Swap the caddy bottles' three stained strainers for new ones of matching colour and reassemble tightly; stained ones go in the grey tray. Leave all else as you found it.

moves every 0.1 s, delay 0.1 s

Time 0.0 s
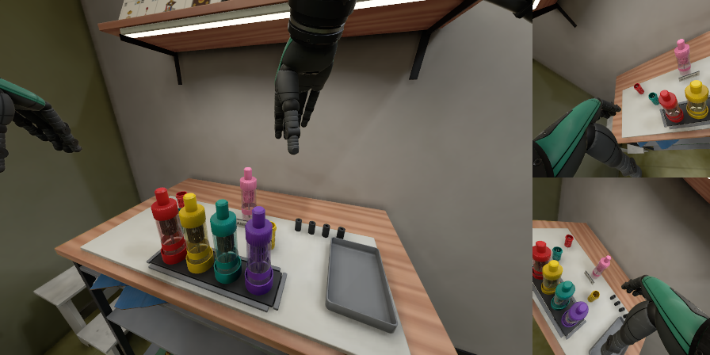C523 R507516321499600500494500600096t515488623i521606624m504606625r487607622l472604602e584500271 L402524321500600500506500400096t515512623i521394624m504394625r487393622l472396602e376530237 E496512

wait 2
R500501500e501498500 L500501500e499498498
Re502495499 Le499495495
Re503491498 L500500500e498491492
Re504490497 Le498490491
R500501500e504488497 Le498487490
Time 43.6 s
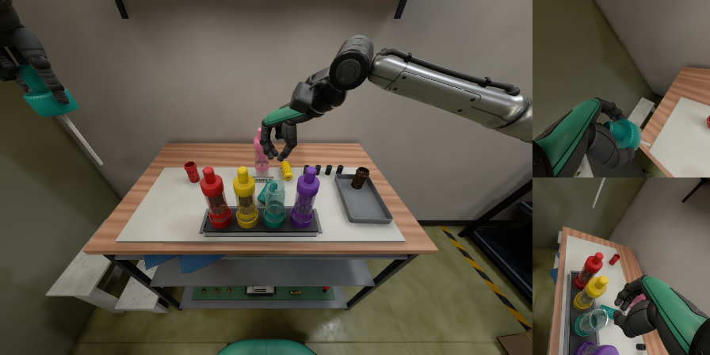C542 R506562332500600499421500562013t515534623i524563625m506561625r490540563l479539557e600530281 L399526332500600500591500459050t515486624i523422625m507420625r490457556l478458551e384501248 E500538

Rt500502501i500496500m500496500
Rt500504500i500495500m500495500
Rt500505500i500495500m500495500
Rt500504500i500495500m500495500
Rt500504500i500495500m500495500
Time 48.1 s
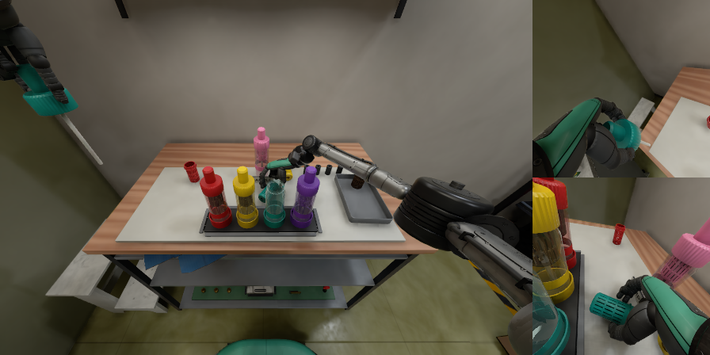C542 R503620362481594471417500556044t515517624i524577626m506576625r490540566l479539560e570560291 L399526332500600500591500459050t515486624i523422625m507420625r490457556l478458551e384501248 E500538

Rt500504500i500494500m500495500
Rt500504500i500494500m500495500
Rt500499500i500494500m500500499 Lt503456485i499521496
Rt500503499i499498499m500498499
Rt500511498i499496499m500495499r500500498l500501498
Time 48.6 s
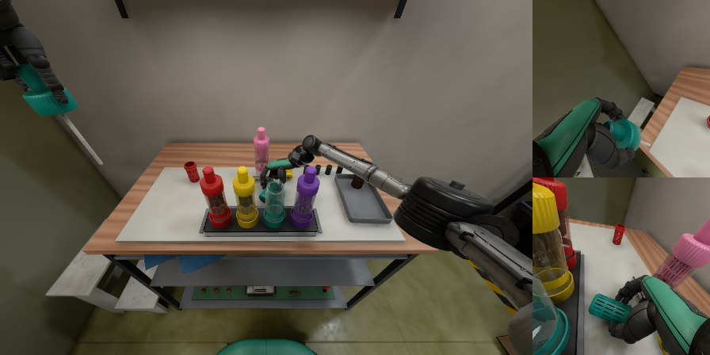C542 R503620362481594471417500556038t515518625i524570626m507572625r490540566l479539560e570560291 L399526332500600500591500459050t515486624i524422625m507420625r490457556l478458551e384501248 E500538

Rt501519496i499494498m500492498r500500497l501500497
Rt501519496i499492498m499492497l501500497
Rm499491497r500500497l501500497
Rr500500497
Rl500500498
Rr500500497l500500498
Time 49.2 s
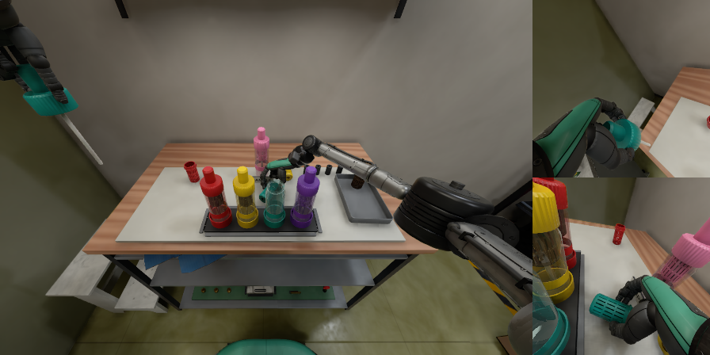C542 R503620362481594471417500556035t515521624i523570625m506571625r490540561l479539555e570560291 L399526332500600500591500459050t515486624i524422625m507420625r490457556l478458551e384501248 E500538

hold
R500497500r500501497l500501498
R502485500501500500500
R506471500503499499500
R515462500508498497500r500501499l500501499
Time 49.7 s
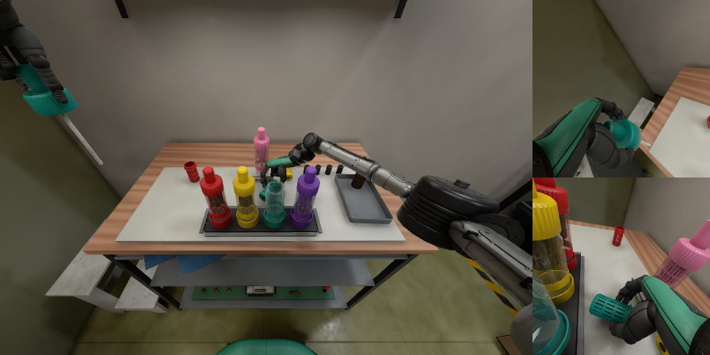C542 R503616362481594472417500556035t515521624i523570625m506571625r490541558l479540552e571560291 L399526332500600500591500459050t515486624i524422625m507420625r490457556l478458551e384501248 E500538

R525459500513496495500
R532456500516495494500e539478489
R534456501517495494500r499501499l500501499e537477487 Lt505456484i497521495
R532465501518495494500
R529479500518495494500
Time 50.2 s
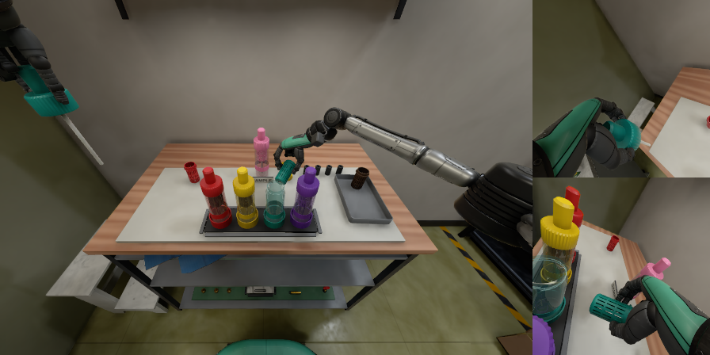C542 R518595364491600497413494549035t515521624i523570625m506571625r490542556l478541551e588550287 L399526333500600500591500459050t515486624i524422625m507420625r490457556l478458551e384501248 E500538

R521491500518495494500
R514498499518495493500
R510504498518495493500
R511506498518495494500
R511508498518495494500
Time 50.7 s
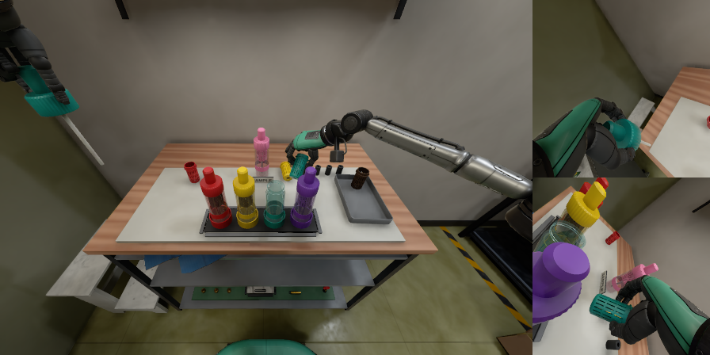C542 R528593365502596529408490538035t515521624i523570625m506571625r490542556l478542551e601548279 L399526333500600500591500459050t516486624i524422625m507420625r490457556l478458551e384501248 E500538

R511509499518495494500
R511511499518495493500
R512512499518495493500e513502485
R512512499518495494500
R512512499518495494500
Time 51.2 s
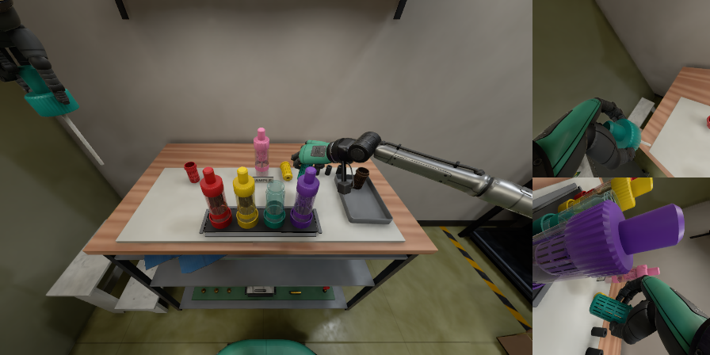C542 R534597366508580559404491525035t515521624i523570625m506571625r490542556l478542551e608550271 L399526333500600500591500459050t516486624i524422625m507420625r490457556l478458551e384501248 E500538

R512512499518495494500
R511512499519495493500
R512512499519496493500
R511512499518495494500
R510511500516496494500
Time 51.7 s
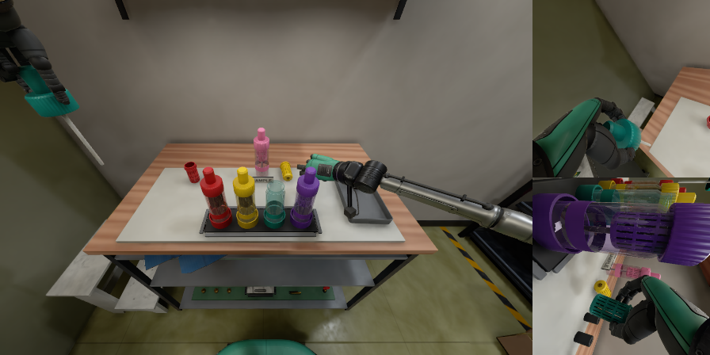C542 R541603366509553584401496513035t515521624i523570625m506571625r490542556l478542551e613558261 L399527333500600500591500459050t516486624i524422625m507420625r490457556l478458551e384501248 E500538

R508511501514496495500
R506511501509498497500
R504510500504499498500
R502507500502500499500
R501502500501500500500
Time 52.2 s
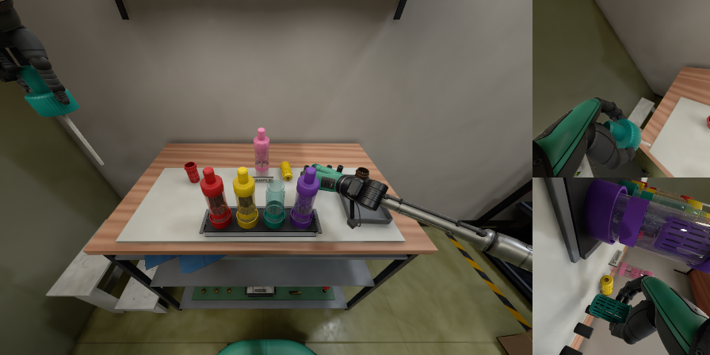C542 R543608367508540591400500509035t515521624i523570625m506571625r490542556l478542551e613564257 L399527333500600500591500459050t516486624i524422625m507420625r490457556l478458551e384501248 E500538

hold
hold
R500508499
R500515498501500501500
R499515498
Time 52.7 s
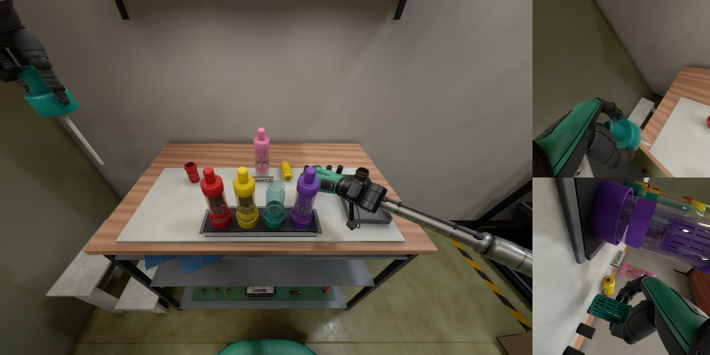C542 R543610367508540591400500509035t515521624i523570625m506571625r490542556l478542551e612566256 L399527333500600500591500459050t516486624i524422625m507420625r490457556l478458551e384501248 E500538

R500511499
R500507500
R500506500t500513498i500494499m500493498r500501500
Rt500504500i500498500m500497500
R500502500t500499500i500501500m500501500r500499500
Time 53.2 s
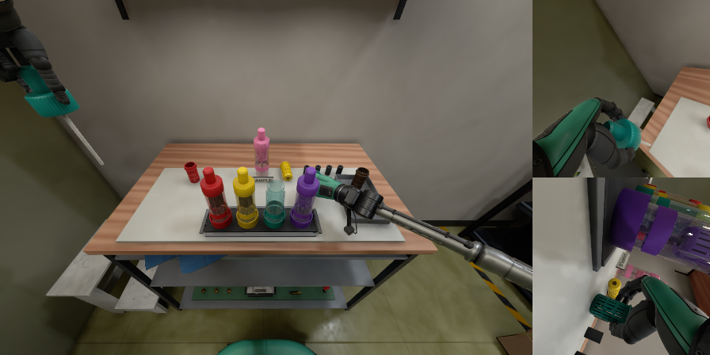C542 R543615366508539592400499509035t515520624i524570625m506571625r490542556l478542551e610571255 L399527333500600500591500459050t516486624i524422625m507420625r490457556l478458551e384501248 E500538

Ri500501500m500501500r500499500
Rt501499500i500502500m500502500
Rt501498500i500503500m500502500
Rt501494500i500507500m500506500r500500501l500499501 Lt503456485
Rt500490500i500512500m500511500r500498503
Rr500499506l501498505
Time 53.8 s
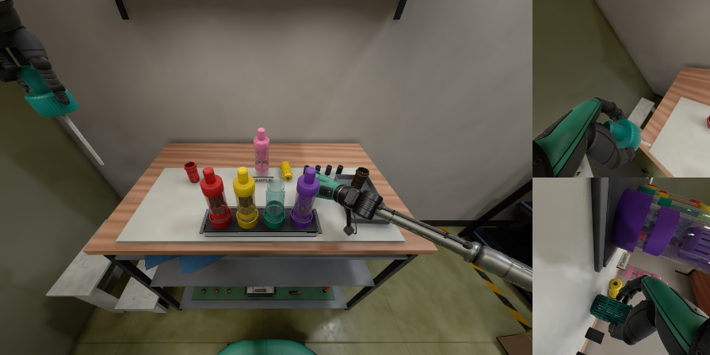C542 R543616366508539592400499509043t515517624i524575625m506575625r490542556l478541551e610571255 L399527333500600500591500459050t516486624i524422625m507420625r490457556l478458551e384501248 E500538

Rr500499504l501499504
Rr500500503l501498504
Ri500501500r500500502l500500504
R500496499499500501500r500500502l500500504
R500482495497502502500r500500502
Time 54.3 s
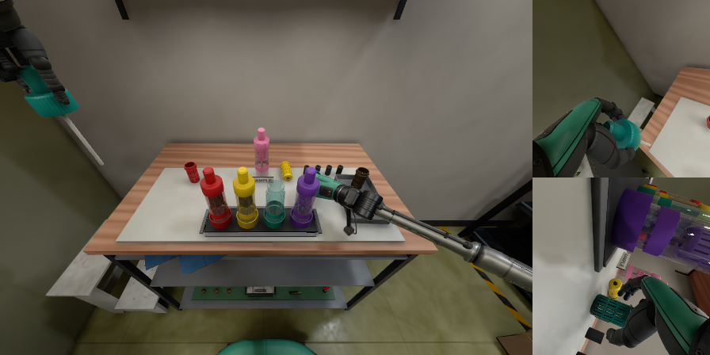C542 R543616366508539592400499509061t515508624i524585625m506585625r490540562l479539557e610571255 L399527333500600500591500459050t515486624i524422625m507420625r490457556l478458551e384501248 E500538

R500468492493505504500t500503500i500497500m500497500r500500503
R500464494490508506500t500502500i500499500m500499500
R500470498487509507500t500508500i500496500m500496500r500501500l501500499
R499482501486509508500t500503500r500500501l501500500
R499491502485510508500t500506500i500496500m500496500r500500499
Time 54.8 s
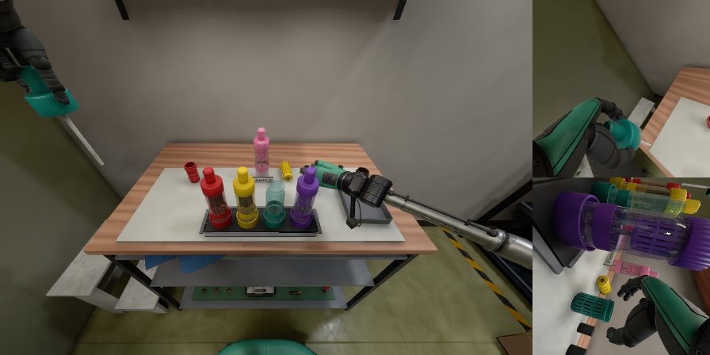C542 R544603364513552584402493520057t515511624i524583625m506583625r490540566l479539559e614563256 L399526333500600500591500459050t515486624i524422625m507420625r490457556l478458551e384501249 E500538

R499497502485510508500t500499500i500499500m500499500r500500501
R500496503485510508500t500499500
R500496503485510508500
R500496504486510508500
R500497504486510508500
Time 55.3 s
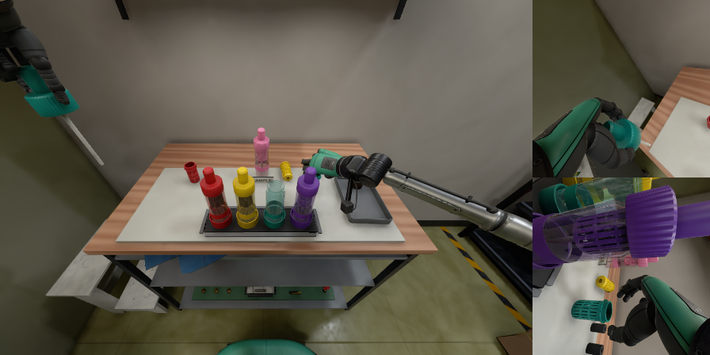C542 R543601364518576562410487542052t515513624i524580625m506580625r490540566l479539560e611560262 L399527333500600500591500459050t515486624i524422625m507420625r490457556l478458551e384501248 E500538

R500497504485510508500
R500496504485510508500
R500497504485510508500
R500497504486510508500
R501498504486511508500
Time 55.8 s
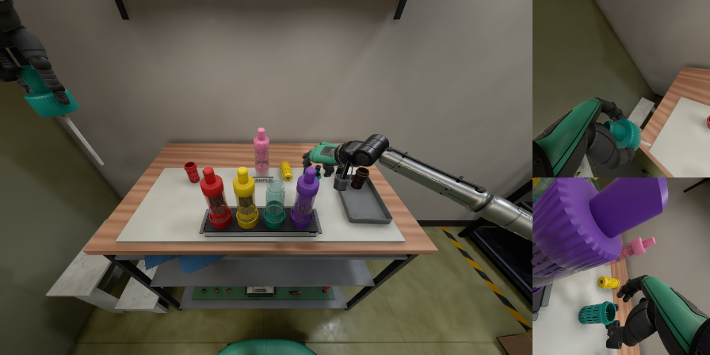C542 R543600365515591539420488559052t515513624i524580625m506580625r490540566l479539560e608559267 L399527333500600500591500459050t515486624i524422625m507420625r490457556l478458551e384501248 E500538

R501498504486510508500
R501498505485510508500
R501498504486509507500
R501498504489508506500
R501499503491507505500
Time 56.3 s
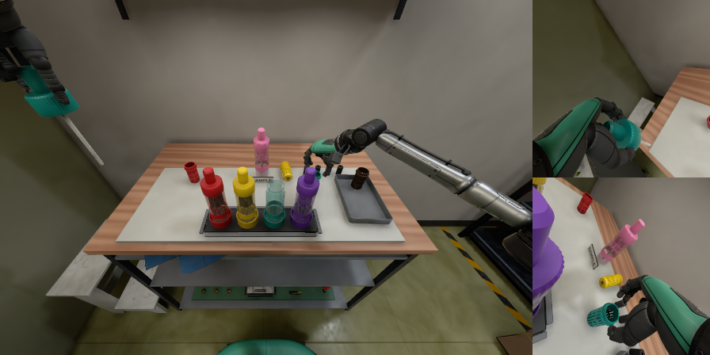C542 R543600367505599510435496576052t515513624i524580625m506580625r490540566l479539560e602559274 L399527333500600500591500459050t515486624i524422625m507420625r490457556l478458551e384501248 E500538

R500499502494505504500e497496506
R500499501496503502500
R501500500498501501500
R500499500499501501500
R500500500499501501500
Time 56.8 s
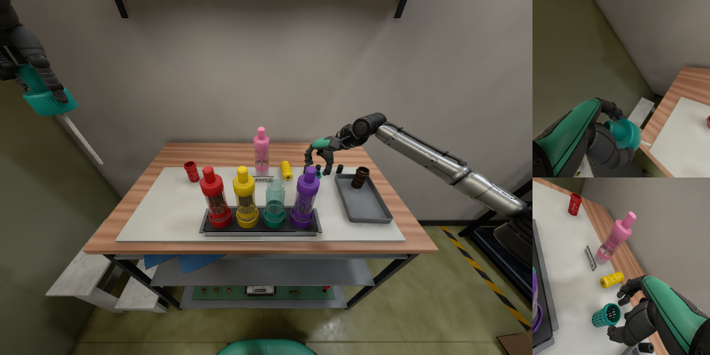C542 R543599367500600501440500580052t515513624i524580625m506580625r490540566l479539560e601557276 L399526332500600500591500459050t515486624i524422625m507420625r490457556l478458551e384501248 E500538

hold
hold
R501508501
R502516502t500502500i500498500m500498500
R501516501t500505500
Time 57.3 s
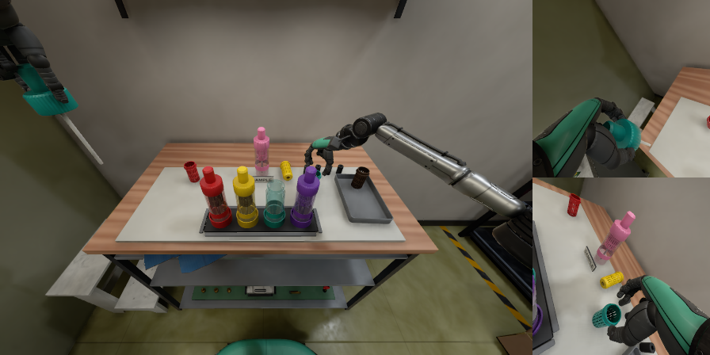C542 R543600367500600500441500581052t515513624i524580625m506580625r490540566l479539560e601558276 L399526332500600500591500459050t515486624i524422625m507420625r490457556l478458551e384501248 E500538

R501510501t500502500i500498500m500498500
R501505500t500505500i500495500m500495500
R500502500500501500500t500504500i500495500m500495500
Rt500504500i500495500m500495500
Rt500504500i500495500m500495500
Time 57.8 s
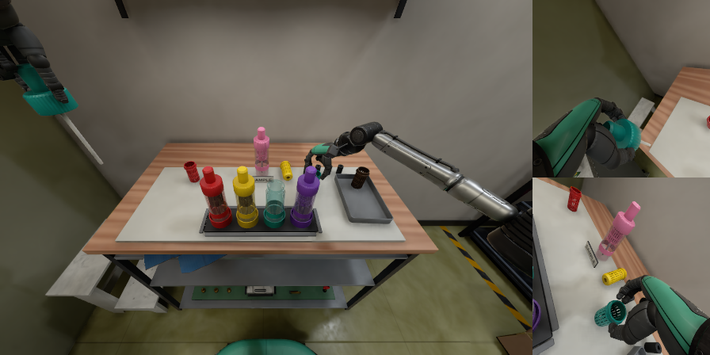C542 R544605368500600500442500581040t515519625i524574625m506574625r490540566l479539560e600560276 L399526332500600500591500459050t515486624i524422625m507420625r490457556l478458551e384501248 E500538

Rt500504500i500495500m500495500
Rt500504500i500495500m500498500
R500497499t500499500i500495500m500500499
R501483499500499500500t500504499i500498499m500497499
R501465499500497500500t500509498i499497499m500495499r500500498l500500499
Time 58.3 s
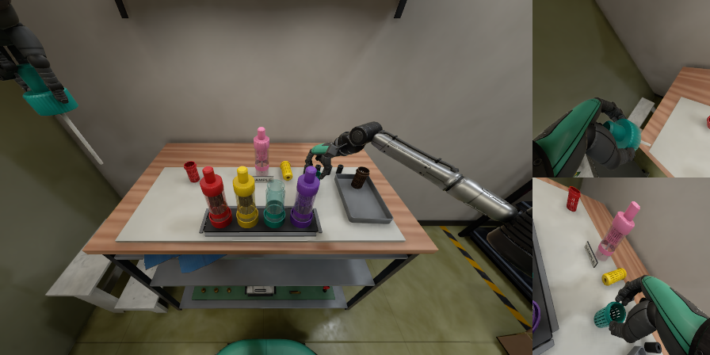C542 R544605368500600500442500581035t515521625i524569626m506572626r490540566l479539560e600559275 L399526332500600500591500459050t515486624i524422625m507420625r490457556l478458551e384501248 E500538

R500451500500496500500t500510498i499498499m500495499r500500497l500500497
R499445499500496500500t500508499i500497500m500496499r500500497
R498444498500496500500t500500501m500497501r500500502l500500501
R496444496500495500500t500500501i501498501m500497501e497477508
R488448489500494499500t500500501i500497501m500497501
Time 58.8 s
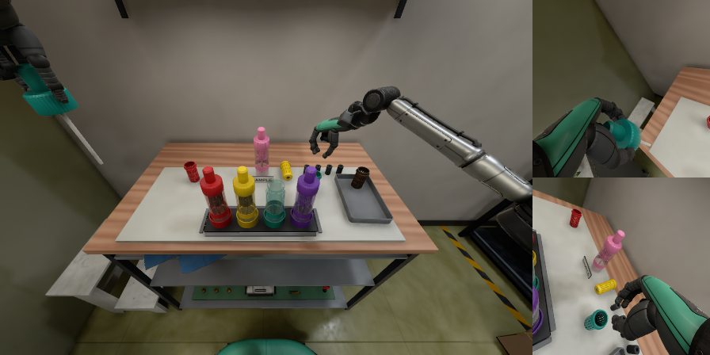C542 R544581367500600500437500578019t515531623i523565625m506565624r490540564l479539557e600552278 L399526332500600500591500459050t515486624i524422625m507420625r490457556l478458551e384501248 E500538

R480454481500494499500t500503500i500496500m500495500
R470466472499494500500t500503500i500494500m500495500
R464476466499494500500t500504500i500494500m500495500
R461487463500494500500i500495500m500495500
R460495462500495500500t500503501i500494500m500495500
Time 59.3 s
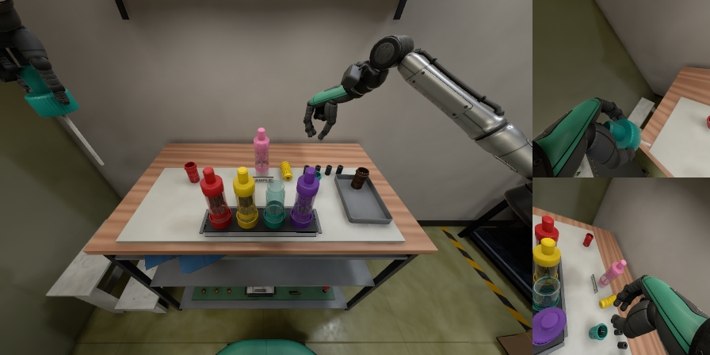C542 R530560355500600500428500570010t515533624i524558626m506558625r490540566l479539559e599545281 L399527333500600500591500459050t515486624i524422625m507420625r490457556l478458551e384501248 E500538

R459499461499495500500t500503500i500494500m500495500e497500503
R460500462499495500500t500504500i500495500m500495500
R464501467499496500500t500506500
R470501472500497501500
R480506481500497501500t500505500
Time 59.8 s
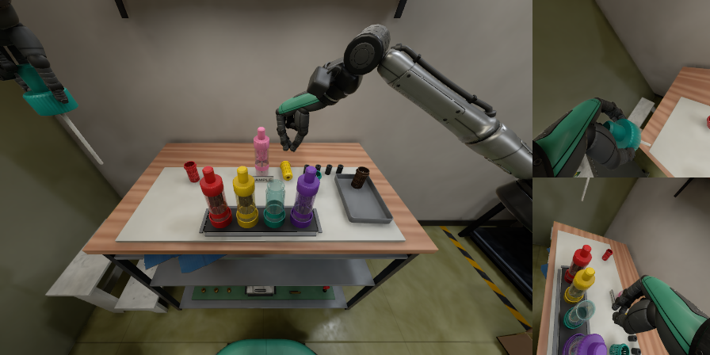C542 R510559336501600500423501564000t515539625i524551626m506551626r490540566l479539559e596545283 L399526332500600500591500459050t515486624i524422625m507420625r490457556l478458551e384501248 E500538

R490510490t500505498i499497499m500497499r500500499
R497508497t501511496i498494498m500494497r500500497l500500498
Rt501515494i498492497m500492496
Rt501508497i499495498m500496498r500500497l501500497
Rt500502499i500498499m500499499r500500497
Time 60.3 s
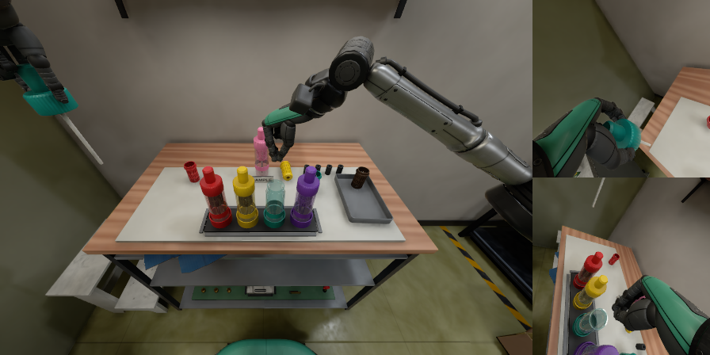C542 R506562332500600500422500562000t515543624i524550625m507549625r490540564l479539558e595546283 L399526332500600500591500459050t515486624i524422625m507420625r490457556l478458551e384501248 E500538

Rr500500497l501501498
R502498501i499499499l500500498
R509494509500503500500t500496500i500506501m500507501r499500500l500500499
R519489518500506500500t499482501i501518502m501516501r500500502l500500502
R530491528500508500500t499473501i501527501m501527501r500500504l500499504
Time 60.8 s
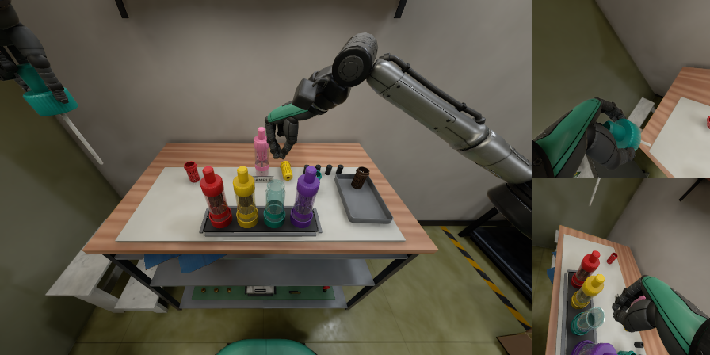C542 R508560335500600500423500564000t515540624i524553626m507553625r490540561l479540555e595546283 L399526332500600500591500459050t515486624i524422625m507420625r490457556l478458551e384501248 E500538

R537496535500510500500t500476500i500520499m500521500r500500504
R541500538500511500500i499515498m499516499r500500502l500500502
R541501538500511500500m499507500r500500502l500500501
R540508538500513500500i499504500e505498496
R538516536501514499500e505499496
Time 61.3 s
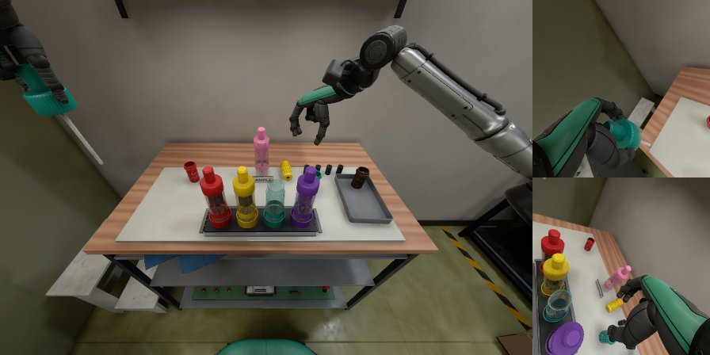C542 R530560355500600499439501579052t515513624i524580625m506580625r490540566l479539559e599544281 L399526332500600500591500459050t515486624i524422625m507420625r490457556l478458551e384501248 E500538

R533528531501515499500
R528538525500515500500
R520547518500514500500
R513551512501512500500
R506552507501510500500
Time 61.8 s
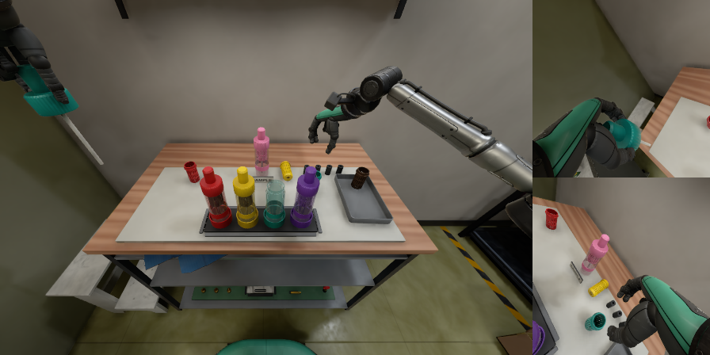C542 R543581367500600499460501592053t515513624i523580626m506580626r490540566l479539559e601550278 L399526332500600500591500459050t515486624i524422625m507420625r490457556l478458551e384501248 E500538

R502547503500509500500
R500538500500507500500
R500528500501506500500
R500518500e500503499
R500510500500502500500
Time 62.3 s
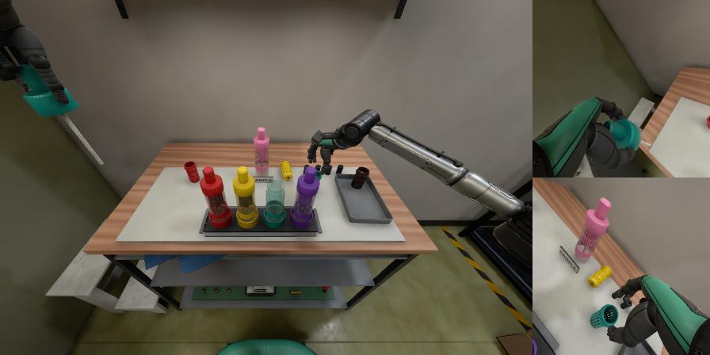C542 R543598368500600500471500596053t515513624i523580626m506580626r490540566l479539559e601557276 L399526332500600500591500459050t515486624i524422625m507420625r490457556l478458551e384501248 E500538

hold
hold
hold
R501509499
R502517499t500502500i500498500m500498500
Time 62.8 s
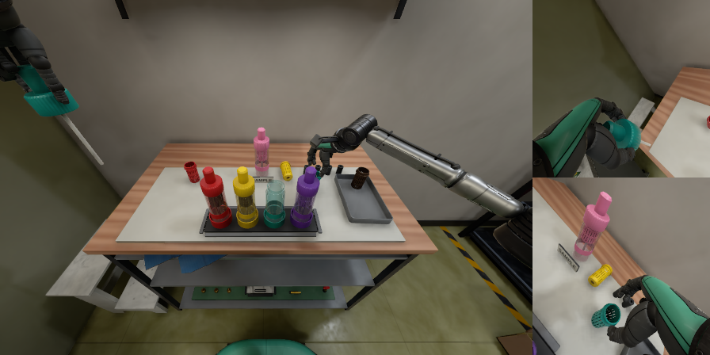C542 R544600368500600500472500596053t515513624i523580626m506580626r490540566l479539559e601557276 L399526333500600500591500459050t515486624i524422625m507420625r490457556l478458551e384501248 E500538

R502518499t500506500m500497499r500500499
R501511500t500503500m500498500r500501500
R500506499t500505500i500495500m500495500
R500502499t500504500
Ri500495500m500495500
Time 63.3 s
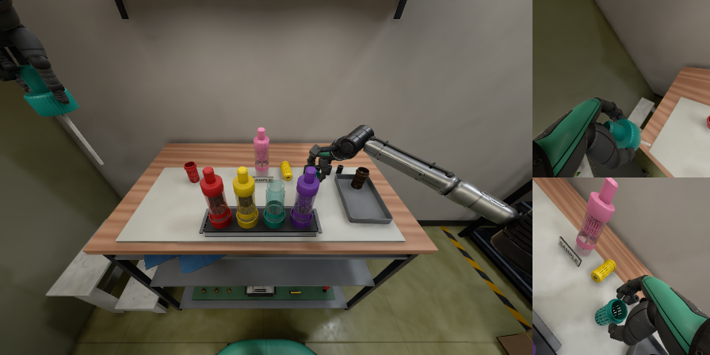C542 R544607367500600499472501596044t515518624i523576626m506576625r490541566l479539559e601559275 L399526332500600500591500459050t515486624i524422625m507420625r490457556l478458551e384501248 E500538

Rt500503500i500495500m500495500r500499500
Rt500503500i500494500m500495500
Rt500499500i500494500m500495500
R500499500t500503499i500498499m500498499
R500498500t501511498i500497499m500496498r500501498l500500498
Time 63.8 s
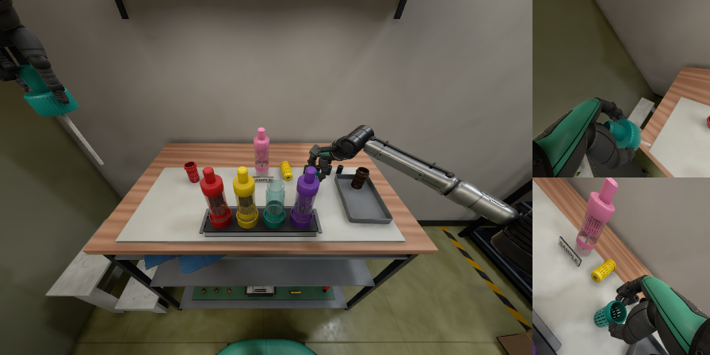C542 R544607367500600500472500596037t515518624i524570626m506570626r490540566l479539559e601559275 L399526333500600500591500459050t515486624i524422625m507420625r490457556l478458551e384501248 E500538

R500496500t501519496i499495498m500495497r500500497l501500497
R500493500t501519496i499493498m500493497r500500497
R500493500i499492498m500491497r500500497l501501497
R500495499m500490497r500500497
Rt502516497r500500497l500501498
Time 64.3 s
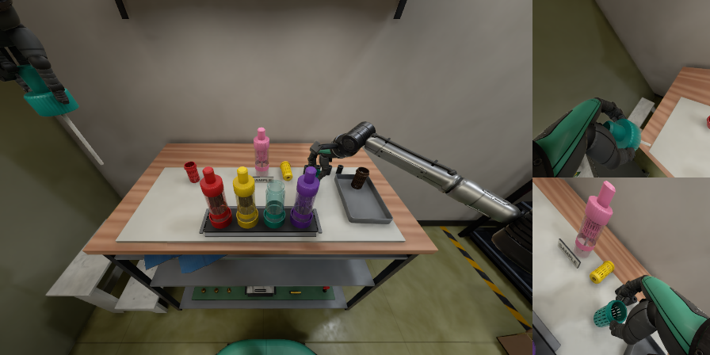C542 R544604367500600500472500596035t515521624i524571625m507572625r490540562l479540555e601558275 L399526333500600500591500459050t515486624i524422625m507420625r490457556l478458551e384501248 E500538

Rr500500497l500500498
R500500500
Rm499490497r500501497l500501498
hold
R500490500500499500500
R500474500500496500500r499501499l500501499
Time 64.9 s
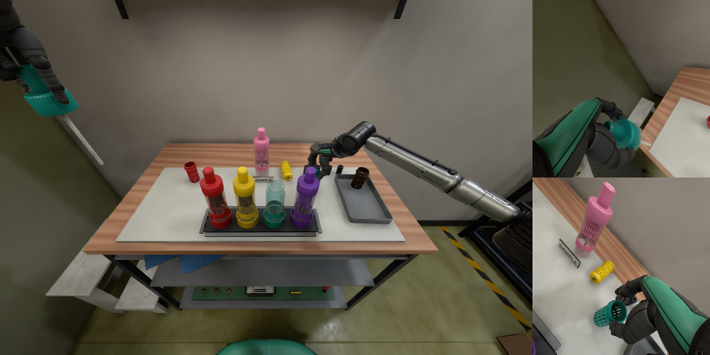C542 R544604367500600500472500596035t515521624i524571625m506572625r490541558l479541552e601558275 L399526333500600500591500459050t515486624i524422625m507420625r490457556l478458551e384501248 E500538

R500458500500493499500
R500449499500491500500
R499445498500490500500r500501499
R498444497500489500500e499478507
R491448491500488500500
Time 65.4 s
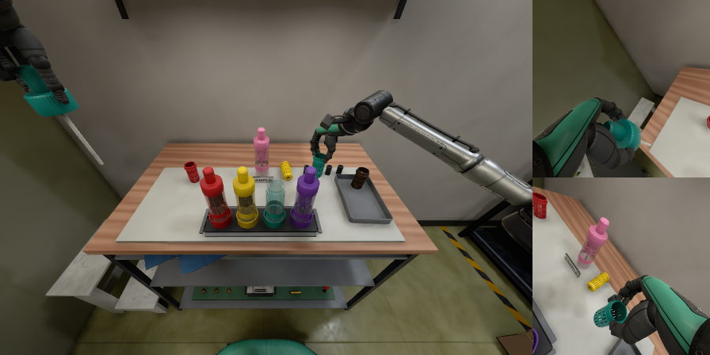C542 R544581367500600500459500591035t515521624i524571625m506572625r490542557l478542551e601549278 L399526333500600500591500459050t515486624i524422625m507420625r490457556l478458551e384501248 E500538

R482453483500487500500
R472463475500486500500
R466474469500487500500
R462485465500488500500
R460493464500489500500
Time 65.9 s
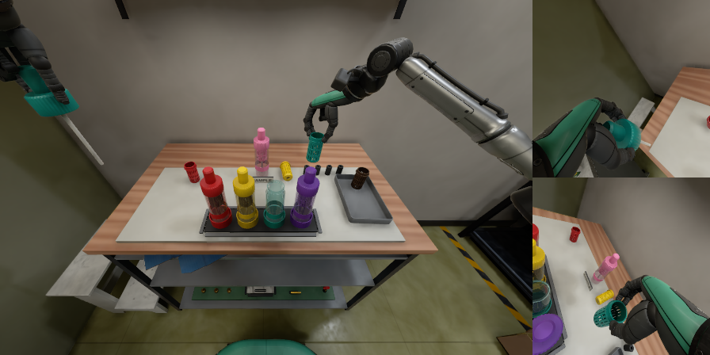C542 R533562358500600500440500580035t515521624i524571625m506572625r490542556l478542551e600545280 L399526333500600500591500459050t515486624i524422625m507420625r490457556l478458551e384501248 E500538

R459498463500490500500
R459500463499490500500e494499505
R463500465499491500500
R467500470499492500500
R475504478500493500500
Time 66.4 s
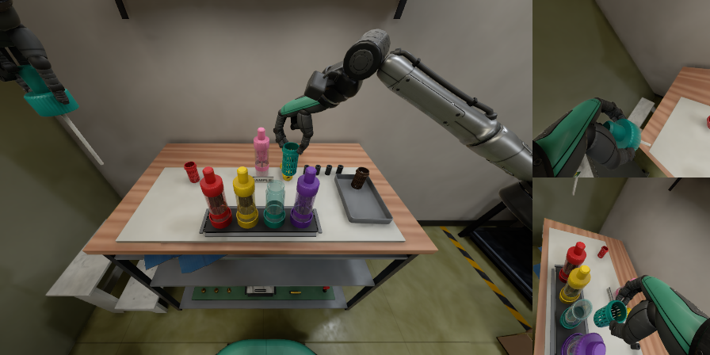C542 R511560337501600500426500567035t515521624i524571625m506572625r490542556l478542551e596545283 L399526333500600500591500459050t515486624i524422625m507420625r490457556l478458551e384501248 E500538

R486508487500494500500
R495509494
R499505498
hold
hold
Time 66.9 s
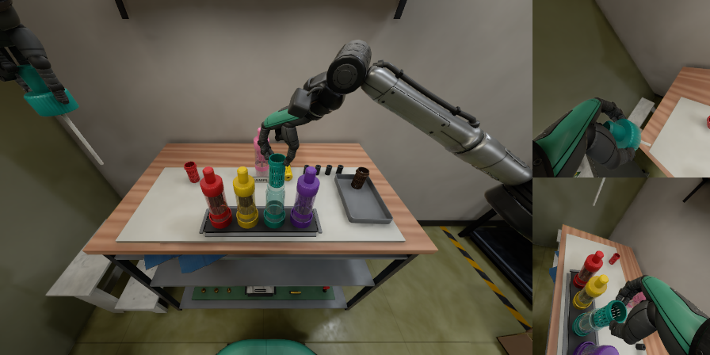C542 R505563332501600500421500562035t515521624i524571625m506572625r490542556l478542551e595546283 L399526332500600500591500459050t515486624i524422625m507420625r490457556l478458551e384501248 E500538

hold
R499504501
R499509502
R500512501
R500513500
R500512500
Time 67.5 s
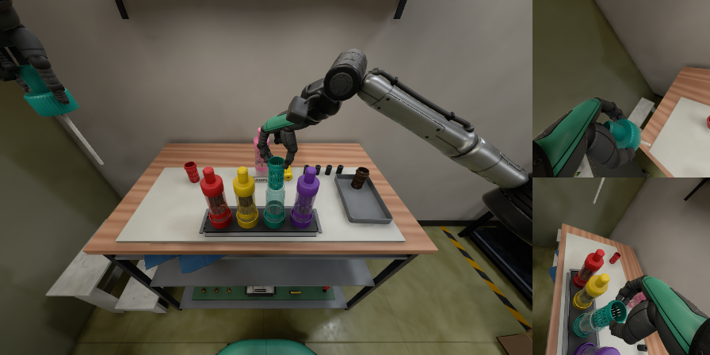C542 R505567333501600500422500562035t515521624i524571625m506572625r490542556l478542551e595548283 L399526332500600500591500459050t515486624i524422625m507420625r490457556l478458551e384501248 E500538

R500511500500503501500
R501508500500522500500
R501507499499542500500
R499504499500553500500
R499505499500549500500
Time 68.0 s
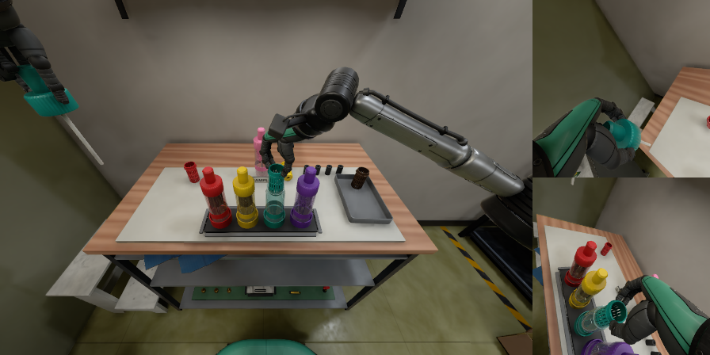C542 R505571333501600499443501582035t515521624i524571625m506572625r490542556l478542551e595549283 L399526332500600500591500459050t515486624i524422625m507420625r490457556l478458551e383501248 E500538

R499513500501514500500
R500522500501476500500e516507488
R502525500500456499500
R502520500500454500500
R500513501501465501500
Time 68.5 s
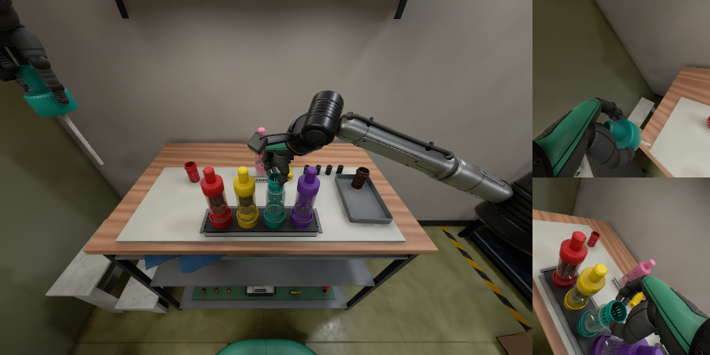C542 R505580333501600500449501586035t515521624i524571625m506572625r490542556l478542551e595551282 L399526332500600500591500459050t515486624i524422625m507420625r490457556l478458551e384501248 E500538

R499508501501478501500t501512498i499494499m500492498
Rt500504500i500498500m500497500
Rt500499500i500501500m500501500
Rt500499500i500502500m500502500
Rt500499500i500502500m500503500
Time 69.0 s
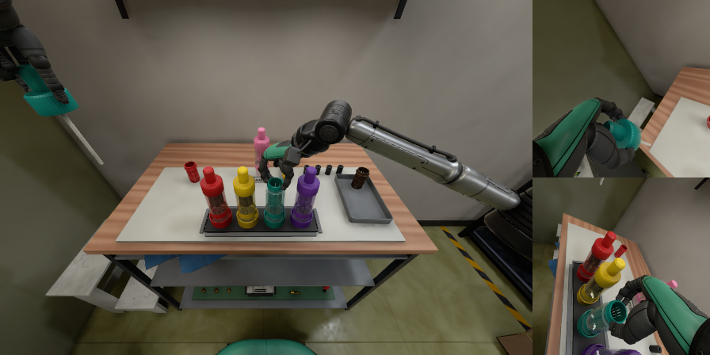C542 R505583333500600501422500562036t515520624i524571625m506572626r490542556l478542551e598553280 L399526332500600500591500459050t515486624i524422625m507420625r490457556l478458551e384501248 E500538

Rt500498500i500502500m500503500
Rt500494500i500506500m500507500r500499501l500499501
Rt500492500i500509500r500499504l500500503
Rt500495500i500506500l500499504
Rr500499507
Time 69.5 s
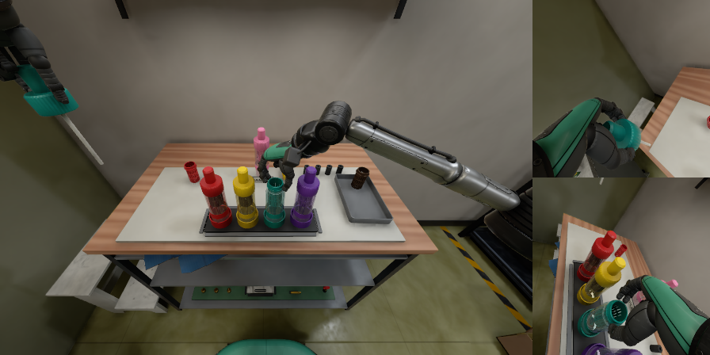C542 R505584333500600500422500562049t515514624i524578625m506579625r490541558l478541552e598553280 L399526332500600500591500459050t515486624i524422625m507420625r490457556l478458551e384501248 E500538

R501495498502499499500t500497500i500503500m500504500l501498504
R501487494505498498500t500492500i500509500m500509500r500499505 L500500499
R500484490509496496500t500491500i500510500m500510500r500500502l501499503 Le498504501
R499487485513495495500r500500501l500500502
R498492483515494495500 L508500499
